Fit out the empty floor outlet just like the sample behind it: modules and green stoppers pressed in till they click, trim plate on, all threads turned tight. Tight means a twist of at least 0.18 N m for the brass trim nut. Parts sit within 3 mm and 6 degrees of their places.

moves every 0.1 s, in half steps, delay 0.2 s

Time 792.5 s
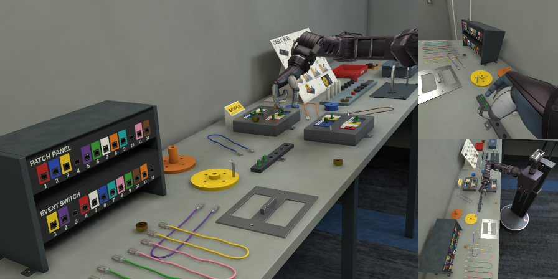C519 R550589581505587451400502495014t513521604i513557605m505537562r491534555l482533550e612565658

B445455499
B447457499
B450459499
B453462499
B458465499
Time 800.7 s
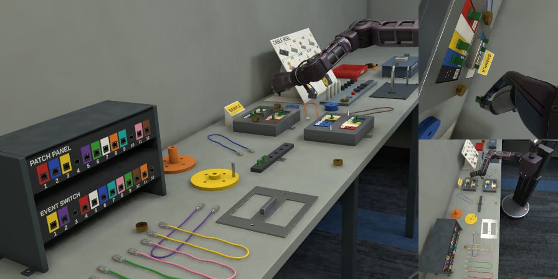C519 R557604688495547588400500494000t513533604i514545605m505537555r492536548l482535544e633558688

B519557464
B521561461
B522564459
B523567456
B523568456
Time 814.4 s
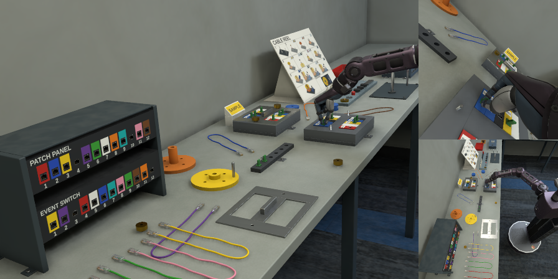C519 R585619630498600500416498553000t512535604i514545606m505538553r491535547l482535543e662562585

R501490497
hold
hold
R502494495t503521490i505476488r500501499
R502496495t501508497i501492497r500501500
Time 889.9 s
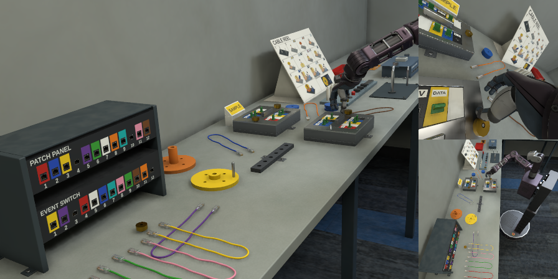C519 R606619664500600500470500595038t516518604i520567605m505568605r491534555l482533550e677549639

R532500488t493492501
R525500475t494489500
R510500468t498488500
R494498467t500491500
R482498474t504498500e483494498
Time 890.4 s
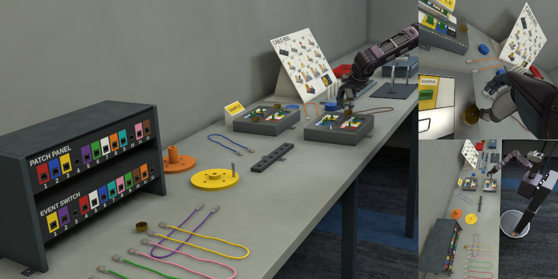C519 R613619664500600500470500595040t508516604i520567605m505568605r491534555l482533550e683548639

R475500482t504501500e476496497
R470500495t504503500e473496496
R471500509t504505500
R479498520t504506500
R490498528t504508500
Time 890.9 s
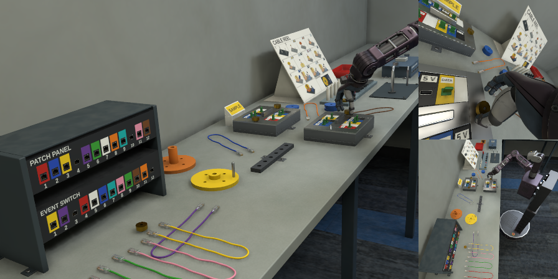C519 R609619658500600500469500595049t510507604i520567605m505568605r491534555l482533550e679548639

R499490532t501510500
R503474532t499511500
R516470501t496509500
R533480447t495504500
R533492424500474500500t497498500e544482502
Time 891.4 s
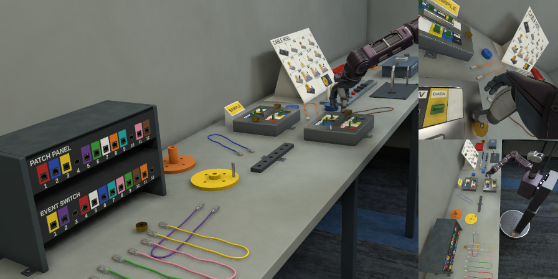C519 R606617664500600500469500595044t518511604i520567605m505568605r491534555l482533550e677548638

R520498447500432500500t498496500e564486502
R506500481499398498500e568488501
R503502496499386498500t500497500e555486498
R499500498498394501500e529472494
R497496499499410503500t500499500
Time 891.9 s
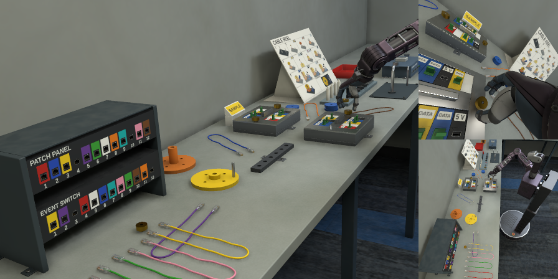C519 R612615655501600500437500577043t512512604i520567605m505568605r491534555l482533550e689544639

R496494502501426502500e515520503
R496496502501434502500e525562509
R500500500500448500500
R501500497
R499498494500490500500
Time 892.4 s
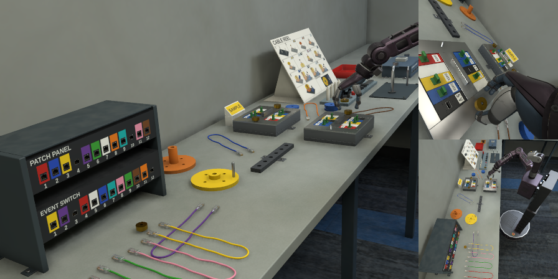C519 R611614655501600500401501516044t513511604i520567605m505568605r491534555l482533550e694546639

hold
hold
R500500500
hold
hold
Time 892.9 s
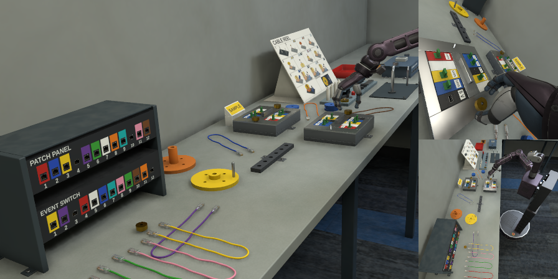C519 R611614655500600500400500503044t512511604i520567605m505568605r491534555l482533550e695550639

R500506496t500505500i499495500m500495500
R500512496
R500518496t500505500i500495500
R501516497t500504500i500495500m500495500
R501512497t500504500i500495500m500495500
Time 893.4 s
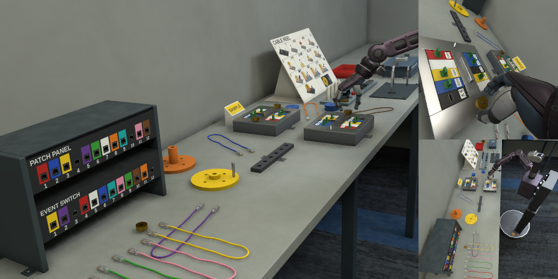C519 R612616655500600500400500503038t513514604i520564605m505564605r491534555l482533550e695551639

R499508498t500504500i500495500
Rt500504500i500495500m500495500
R498502496t500504500i500495500m500496500
Rt500504500i500495500m500496500
R500500496500504500500t500499500i500495500m500500501
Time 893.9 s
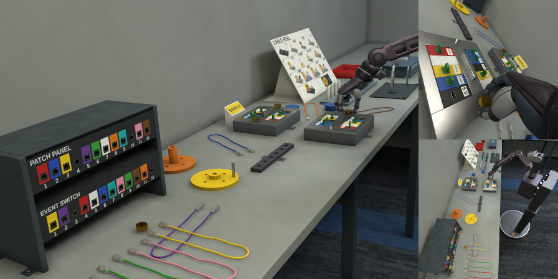C519 R612619655500600500400500503025t513520604i520557605m505558605r491534555l482533550e695552640

R501500497500520500500t501511497i499495498m500495498r500500499
R501500497502538499500t502522492i498490496m500490495r500500498l500500498
R501500497502550499500t503531487i498486494m499485493l501500498
R499498498500556500500t502521493i498490497m499489496r500500497e494472497
R500498500500558500500t503518494l501501498
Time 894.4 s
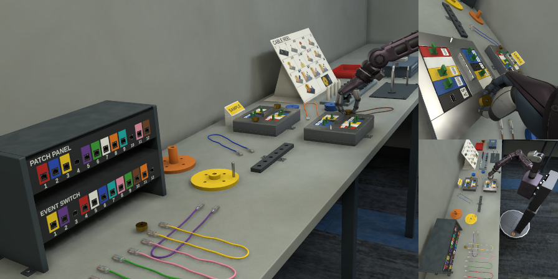C519 R612619655500600500401500515019t512523604i520554605m506556605r492534555l482533549e694549639

R498498501500558500500t505518494i498491497r500500498
R498498501503558501500t506519494m500488495r500500498l500500498
R501498502501560502500t506523492i498489496m500486494r500500498l500500498
R501498502500560500500t507525490i498488495m499485493r500500498
R501498502500560500500t507527489i498487495m498484493r500500498l500500498
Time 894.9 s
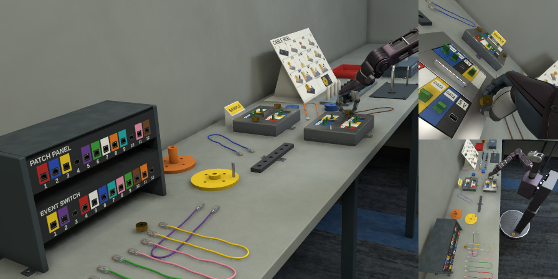C519 R611619654500600500418500557018t510524604i520553605m505556605r492534551l482534546e692547639

R501498502502558499500t508526489r500501498e466502500
R503498501502556499500t509527489i498489496l500501498
R503498501502538499500
R504498500500518500500
Rr500501499
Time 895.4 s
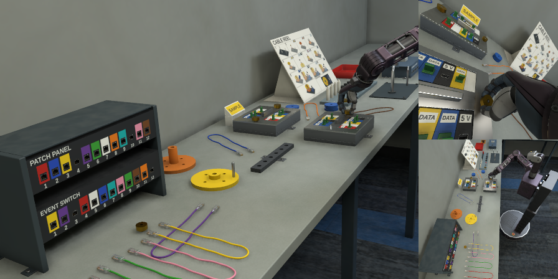C519 R611619654500600501453499588017t509524604i520551604m504556605r492534548l482534543e686550640

hold
Rt511527488m500484492
R505498502499510498500
R505498502499522498500
R504498500499534498500e471496497
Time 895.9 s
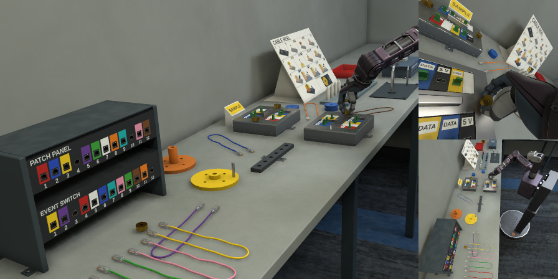C519 R611619655499600501460499591017t510525604i520551604m505556605r492535547l482535543e684550640

R504498500500538500500e468482494
R504498500500532500500
hold
R504498500499508498500
Rt511526489i497489496m499482492r500501499
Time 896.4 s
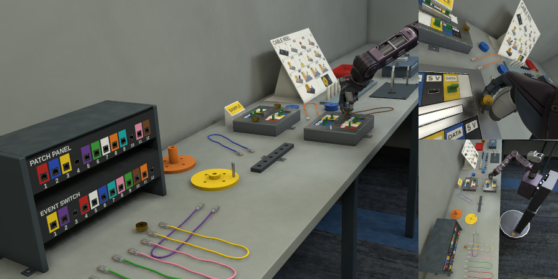C519 R611619655499600501481499598016t511525603i520551604m506557605r492535547l482535543e679548639

hold
Rt509520493i498492497m498486495e495492498
Rt503507498i500497499m499495498r500499500
Rt499499500i501501500m499501500e494484497
R506498499t500497500i500503500m500503500
Rt500496500i500505500m500505500
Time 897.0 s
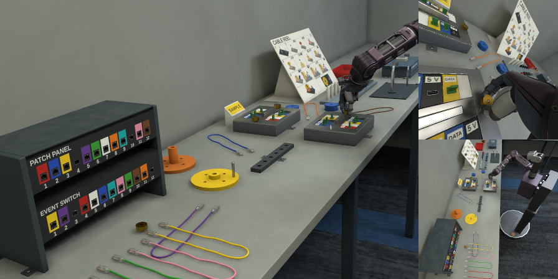C519 R611619655500600500482499598017t511524604i520551605m506557605r492536547l482535543e677547639

Rt501485500i500517500m499515500r500500503l501498502
Ri499519500m499511500r500499503l500498505
Rt502490501i499514500m499506500r500499506l500499504
R499498498t501497500i499504500r500500504l500500502
Ri500498500r500500502l500500503
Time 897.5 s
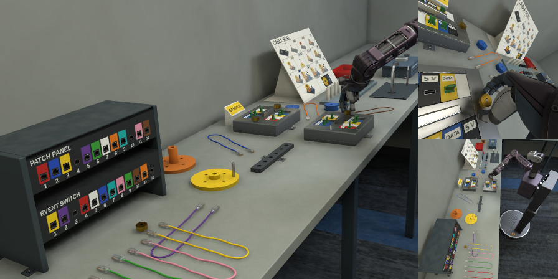C519 R612619655500600500483500599044t511512604i521567605m505570605r492535549l482533545e677546638

Rr500500502l500500502
Rl500500502
R498496496l500500501e494486497
R498484496r500500502
R498468496l501500501
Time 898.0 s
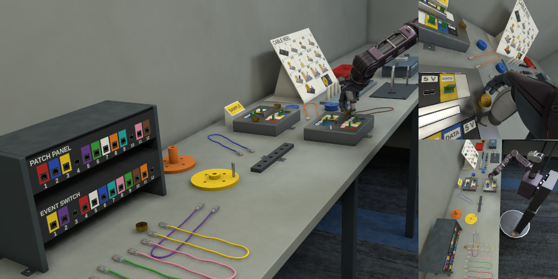C519 R612619655500600500484500599048t512509604i520570605m505570605r492534554l482533549e677546638

R498452496
R501444497
R501450497e503458489
R498462496e495454487
R498478496e492466489
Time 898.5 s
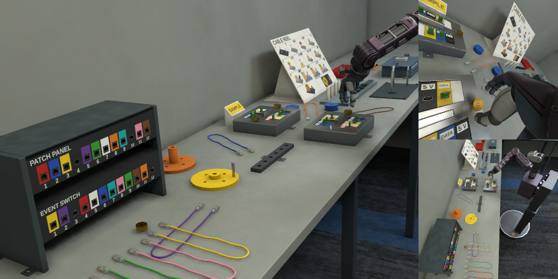C519 R612609655500600500484500599048t512509604i520570605m505570605r492534556l483533550e678540637

Re497486495
hold
R499498498
hold
B499503503
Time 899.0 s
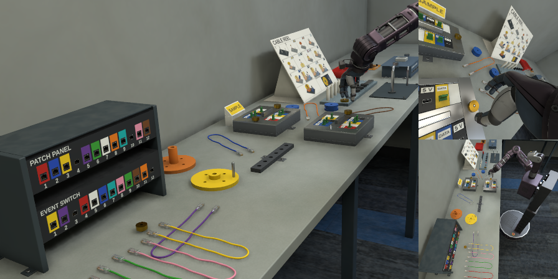C519 R612606655500600500483500599048t512509604i520570605m505570605r492534556l483533550e678533635

B495512513
B490526526
B484539539
B480549548
B477556556
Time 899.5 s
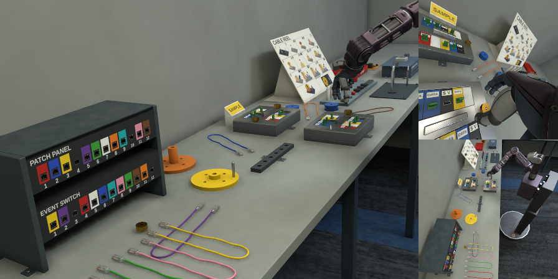C519 R601606647499600500479500598048t512509604i520570605m505570605r492534556l483533550e670533632

B476557558
B476556558
B478553554
B482545546
B486535536
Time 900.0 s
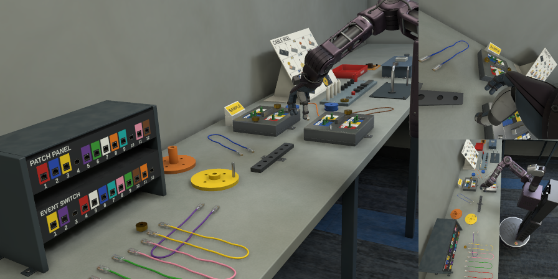C519 R558606607500600500459500591048t512509604i520570605m505570605r492534556l483533550e631533607

B491522523
B496510510
B499509509
B500520519
B500535533
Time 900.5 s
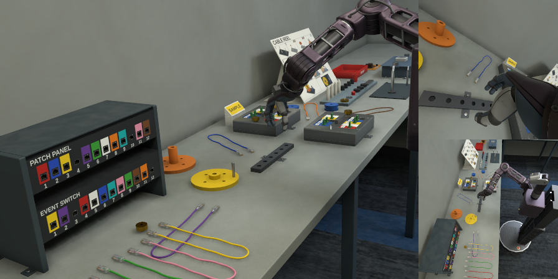C519 R542605585500600500451500587048t512509604i520570605m505570605r492534556l483533550e611533590

B499548545
B498557553
B497562557
B496564559
B497560556
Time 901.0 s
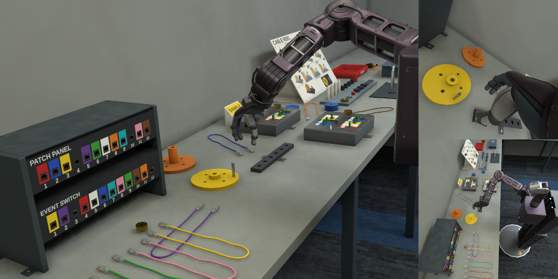C519 R514606554500600500438500579048t512509604i520570605m505570605r492534556l483533550e586533572

B497553550
B498543541
B499530529
B500516516
hold
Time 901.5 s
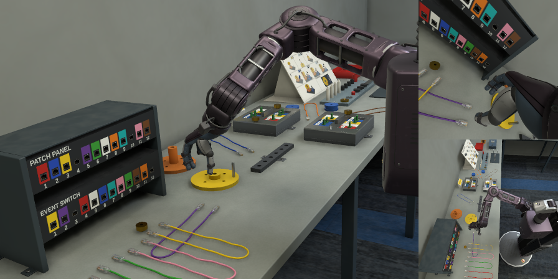C519 R486606509500600500425500567048t512509604i520570605m505570605r492534556l483533550e553533538

hold
hold
hold
hold
R487498489500490500500
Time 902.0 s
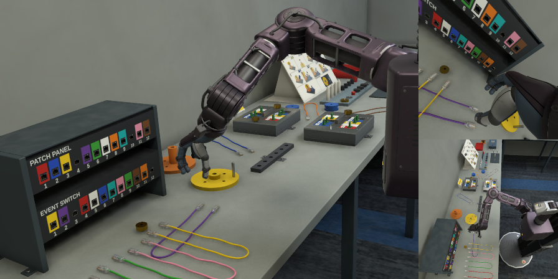C519 R485606506500600500424500565048t512509604i520570605m505570605r492534556l483533550e548533533

R471498484500478500500
R451500471500462500500
R436500464500452500500
R423502457500442500500
R416506451500436500500e468528469
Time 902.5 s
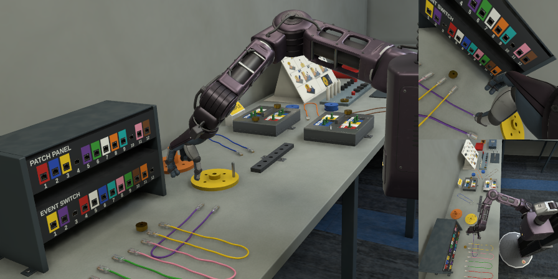C519 R478606502500600500414500551048t512509604i520570605m505570605r492534556l483533550e547535532

R411520452501432502500e462540461
R414536452499434503500
R432558461499446503500
R455572474499464503500
R476570485501480502500
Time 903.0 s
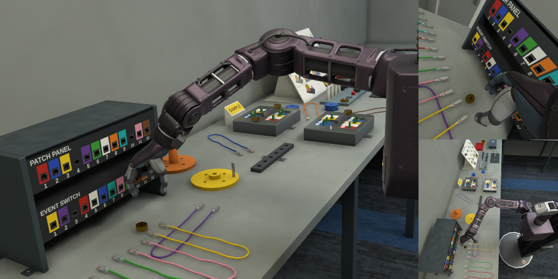C519 R458611492501600500400501501048t512509604i520570605m505570605r492534556l483533550e538544524

R492552493
R500528496
R502510499
hold
hold
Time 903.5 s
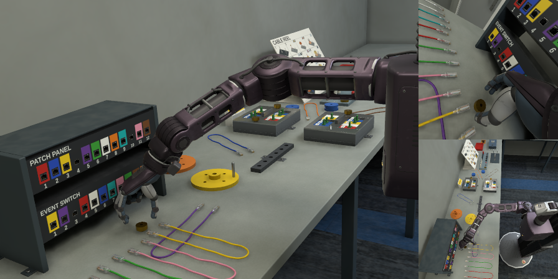C519 R453623489500600501401500488048t512509604i520570605m505570605r492534556l483533550e534557519

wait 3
R502498499
hold
R502500499
hold
hold
R502512499t501505500i500495500m500495500
R503524501497500499500
R503532501t500505500i500495500m500495500
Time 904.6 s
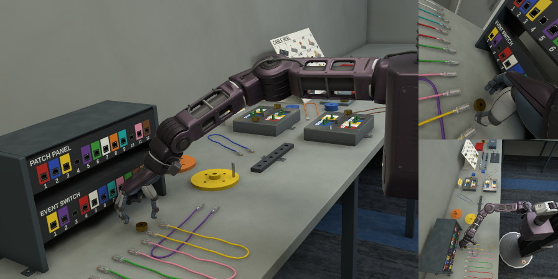C519 R453624490500600501401500488048t512509604i520570605m505570605r492534556l483533550e534557519

R502528499t500504500i500495500m500495500e496514493
R501516497t500504500i500495500m500495500
Rt500504500i500495500m500495500
Rt500503500i500496500m500495500
Rt500503500i500496500m500495500
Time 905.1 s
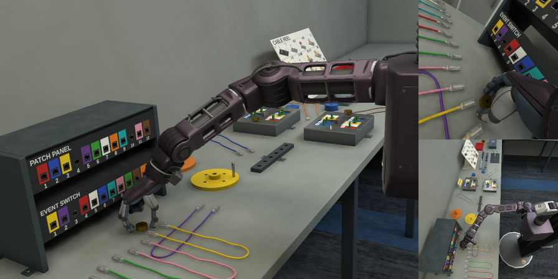C519 R453630490500600499401500488033t513516604i520561605m505561605r492534556l483533550e534560518

Rt500503500i500496500m500495500
Rt500504500i500496500m500494499
Ri500496500m500494499
R502494499t500499500i500496500m500500499
R502476499i500495500
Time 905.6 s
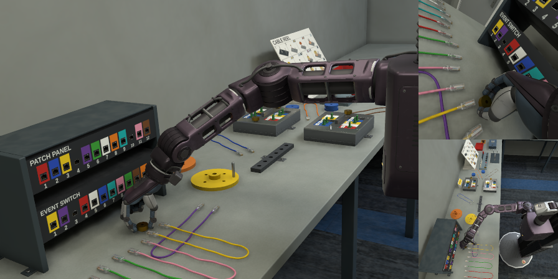C519 R453630490500600499401500488023t513519604i520555605m505555606r492534556l483533550e534560518

R502448499i500495500m500501500
R501414497i499495500
R506394499500498500500i499495500
R528398510500482500500i500495500e528442542
R556424525500464500500i500495500e550456569
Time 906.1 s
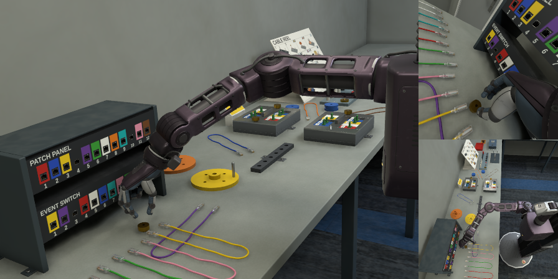C519 R453618490500600499401500488021t513518604i520549605m505556605r492534556l483533550e535555520

R587460540500446500500t500503500i500498500m500498500e569484593
R606484551500432500500t500509498i499497498m500495498r500500499l500500499e580512601
R617498556499424498500t500506500i500498500m500494500r499500500l499500500
R621502554499422498500t500505500m500495500l500500501
R623502553499422498500t500502501m500496501l500500501
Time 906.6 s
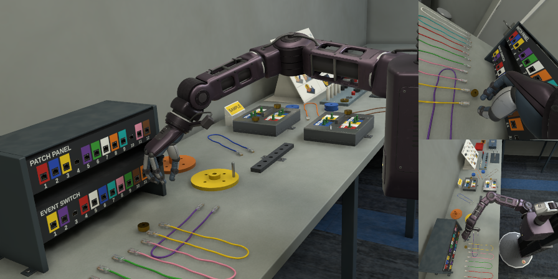C519 R471605499500600500413500452012t513523604i519543605m505552605r492534555l482533550e548547537

R620502552500424500500t500503501m500495500
R612500550499426498500t500504501m500495500
R600502545499434498500t500505500m500495500e559518530
R579502535499448498500t500506500m500496500e544508520
R558502524499464498500t500507500
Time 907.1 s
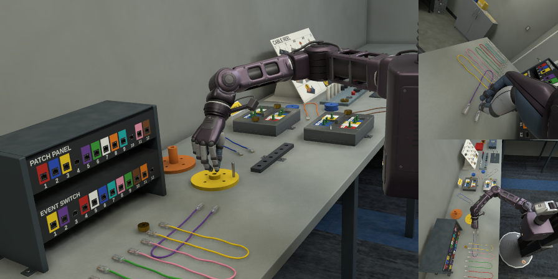C519 R499605512499600500457500410003t513528605i520542606m505545605r491534556l482533550e568556553

R531500511499478498500t500506500
R513500502t500504498i499498499m500498499
Rt500506498i499497499m500497499r500500499l500500499
Rt500506498r500500498l500500498
Rt500505499m500498499r500500497
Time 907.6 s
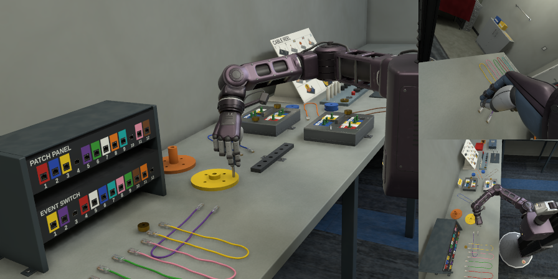C519 R509605516500600499479499402000t513534605i520542605m505542605r491534556l482533550e575557556

Rt500504499l501500498
Rt500503499i500498499m500499499
Rt500503499
hold
Rt500504498m500498499
Rt500505498i499498499r500500499
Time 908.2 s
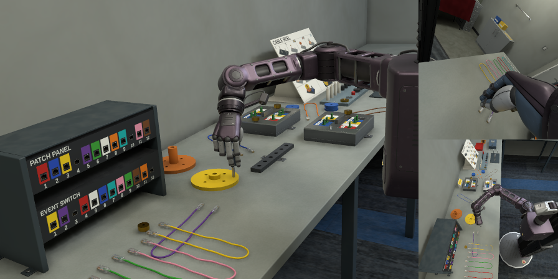C519 R509605516500600499479499402000t513535604i520542605m506542605r491534553l482533548e575557556

Rl500501499
R495496494500502500500t500503499i499499500m499499499
R477488487500508500500t500493501i501508502m500509501r500500501l500500501
R453484475502514499500t500480501i501520502m500518501r500500502
R426484462502522499500t500475500i501523500m500526500
R403490449503530501500i500522498r500500502l500500501
R387494439501536502500i499511497m500512499r500500502l500500501e415486445
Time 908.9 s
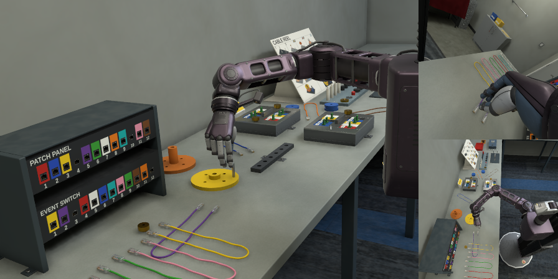C519 R503603513501600500473500404016t513524605i521552608m506553606r491534553l482533548e571557555

R378500435501538502500i499507498l500500501
R376504436501538502500
R376514436501538502500
R383534440501536502500l501500501
R400558446501532502500
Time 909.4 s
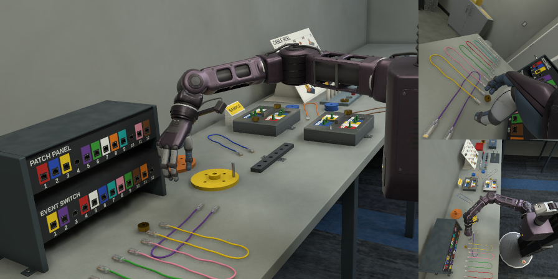C519 R475603500501600500446500416048t513509604i520569605m505570605r491534555l482533549e550555541

R425578460501524502500e448544414
R453586475501516502500
R478574489
R495554496
R500526500
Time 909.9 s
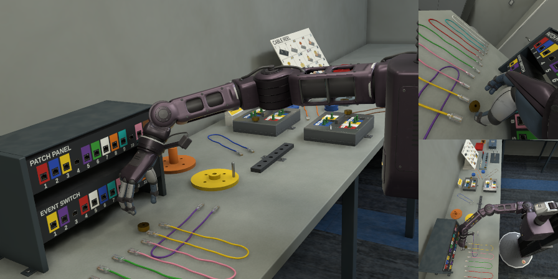C519 R455619490501600500430501429048t513509604i520570605m506570605r491534556l482533550e534563519

hold
hold
hold
R503512496501500502500t500505500i500495500m500495500
R504524495
R504530495t500505500i500495500m500495500
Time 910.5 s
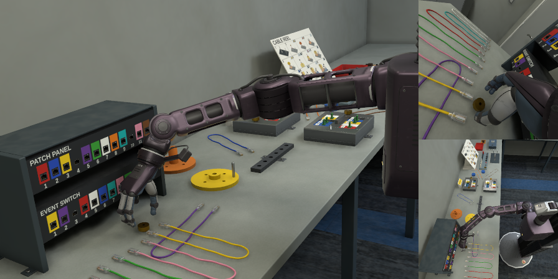C519 R455624490500600500430500429048t513509604i520570605m506570605r491534556l482533550e534568517

R501526497t500504500i500495500m500495500
R501516497t500504500i500495500m500495500
Rt500504500i500495500m500495500
Rt500504500i500495500m500495500
Rt500504500i500495500m500495500
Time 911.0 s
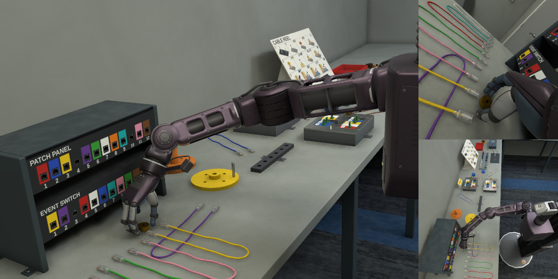C519 R455630490500600500430500429033t513516604i520561605m505561605r491534556l482533550e534571516

Rt500504500i500495500m500495500
Rt500504500i500495500m500495500
Rt500504500i500495500m500495500
Rt500499500i500495500m500500499
Ri500495500m500501500
